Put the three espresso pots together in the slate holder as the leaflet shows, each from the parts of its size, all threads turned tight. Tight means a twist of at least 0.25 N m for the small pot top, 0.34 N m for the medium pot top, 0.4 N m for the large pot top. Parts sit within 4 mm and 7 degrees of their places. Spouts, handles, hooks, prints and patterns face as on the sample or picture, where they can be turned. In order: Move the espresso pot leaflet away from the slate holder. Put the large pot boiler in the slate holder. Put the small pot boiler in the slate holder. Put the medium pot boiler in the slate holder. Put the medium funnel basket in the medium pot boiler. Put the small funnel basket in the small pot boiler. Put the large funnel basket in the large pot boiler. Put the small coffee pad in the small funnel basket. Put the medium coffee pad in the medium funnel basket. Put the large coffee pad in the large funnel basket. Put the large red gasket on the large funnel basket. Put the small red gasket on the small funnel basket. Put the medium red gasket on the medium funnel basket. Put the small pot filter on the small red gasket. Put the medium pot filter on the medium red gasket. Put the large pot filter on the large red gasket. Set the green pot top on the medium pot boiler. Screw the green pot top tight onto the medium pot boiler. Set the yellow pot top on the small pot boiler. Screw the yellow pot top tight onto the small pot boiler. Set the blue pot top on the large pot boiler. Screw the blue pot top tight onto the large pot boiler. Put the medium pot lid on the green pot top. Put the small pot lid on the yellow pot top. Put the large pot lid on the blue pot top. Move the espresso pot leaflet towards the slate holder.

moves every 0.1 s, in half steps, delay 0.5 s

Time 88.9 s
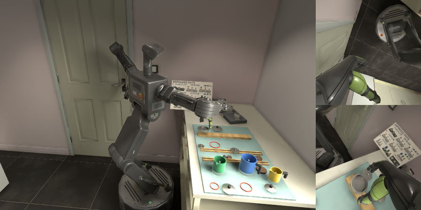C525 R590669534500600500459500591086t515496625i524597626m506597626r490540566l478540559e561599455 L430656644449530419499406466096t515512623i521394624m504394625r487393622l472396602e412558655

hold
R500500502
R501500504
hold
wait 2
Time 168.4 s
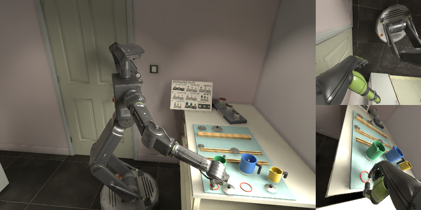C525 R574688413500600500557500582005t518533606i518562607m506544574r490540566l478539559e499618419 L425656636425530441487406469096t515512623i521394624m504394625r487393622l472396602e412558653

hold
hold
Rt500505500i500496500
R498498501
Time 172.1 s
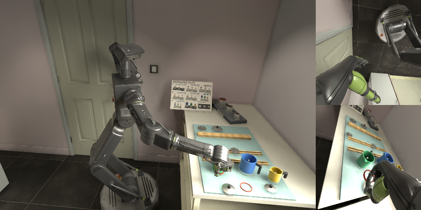C525 R580669420500600500563500577000t517538606i519552607m507545565r490542557l478541552e497612418 L425656637425530441487406469096t515512623i521394624m504394625r487393622l472396602e412558653

R565492582499524498500e548524532
R565494579499524498500e552520537
R562494574500522500500
R556494568500520500500
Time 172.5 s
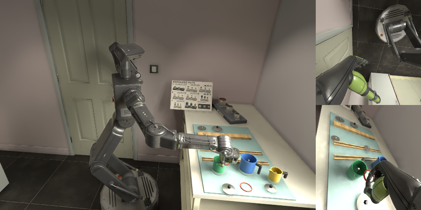C525 R593668435500600500574500567000t517538606i519552607m507545565r490542557l478541552e505619422 L425656636425530441487406468096t515512623i521394624m504394625r487393622l472396602e412558653

R541494554499516498500
R525496534499512498500
R510496515
hold
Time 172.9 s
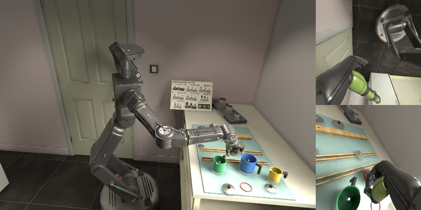C525 R608667452500600500585500552000t517538606i519552607m507545565r490542557l478541552e516624431 L425656637425530441487406469096t515512623i521394624m504394625r487393622l472396602e412558653

R497498499
hold
hold
hold
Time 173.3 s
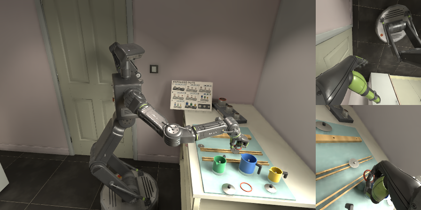C525 R616666463500600499590500543000t517538606i519552607m507545565r490542557l478541552e522626436 L426656637425530441487406469096t515512623i521394624m504394625r487393622l472396602e412558653

B503500504
B509502514
B519504528
B528506542
B536508554
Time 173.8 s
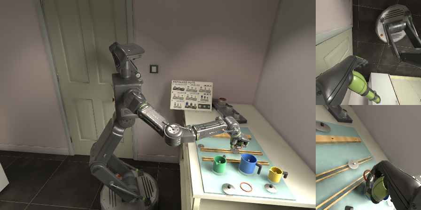C525 R616666463500600499590500543000t517538606i519552607m507545565r490542557l478541552e522626436 L425656637425530441487406469096t515512623i521394624m504394625r487393622l472396602e412558653

B542510563
B546511568
R499496503500500500500 B547511570
B546511570
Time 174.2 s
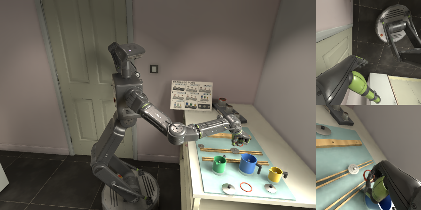C525 R625666475501600500588499548000t517538606i519552607m507545565r490542557l478541552e537626446 L424656637428530437489406468096t515512623i521394624m504394625r487393622l472396602e410558654

R496496499 B542510566
B538509558
B531507547
B523505535
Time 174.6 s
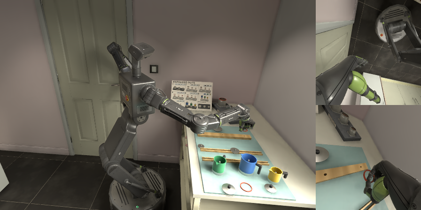C525 R652667522500600500576500565000t517538606i519552607m507545565r490542557l478541552e572626478 L424656642442530424496406466096t515512623i521394624m504394625r487393622l472396602e406558655

B514503521
hold
hold
R496508498 B500500500
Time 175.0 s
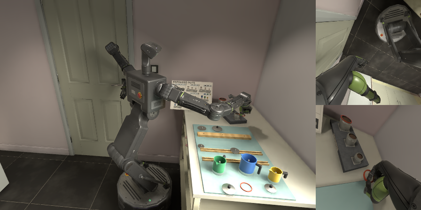C525 R669667572500600500563500578000t517538606i519552607m507545565r490542557l478541552e597626510 L421656646458530414502406466096t515512623i521394624m504394625r487393622l472396602e401557654

R495522507502498500500
R497528512
R497524512
R496512504
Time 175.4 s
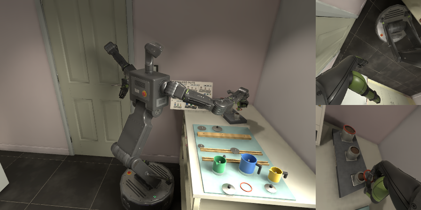C525 R671666587500600499558500581000t517538606i519552607m507545565r490542557l478541552e601626517 L420656647462530412504406466096t515512623i521394624m504394625r487393622l472396602e400557654

R496502498
R498496496500500500500t501503500i501496498
R498496498
R498498502
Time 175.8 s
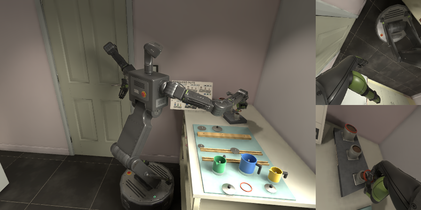C525 R670671588500600500558499582000t517538606i519552607m507545565r490542557l478541552e601628519 L420656647462530412504406466096t515512623i521394624m504394625r487393622l472396602e400558655

R501506506t501504498
R503516510
R503520506
R500518502
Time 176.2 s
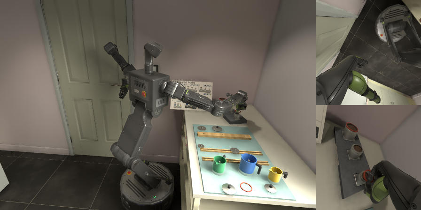C525 R670672588500600500558500582000t517538606i520552607m507545565r490542557l478541552e601628519 L420656647462530412504406466096t515512623i521394624m504394625r487393622l472396602e400558655

R498514500
R498512498
R498508498
hold
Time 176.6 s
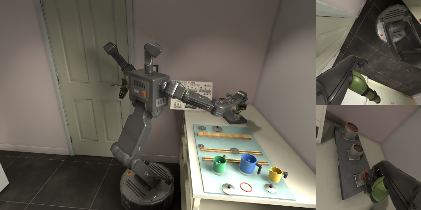C525 R670675589500600500557500582000t518538607i520552608m507545565r490542557l478541552e601630521 L420656647462530412504406466096t515512623i521394624m504394625r487393622l472396602e400558655

hold
R500496500
hold
hold
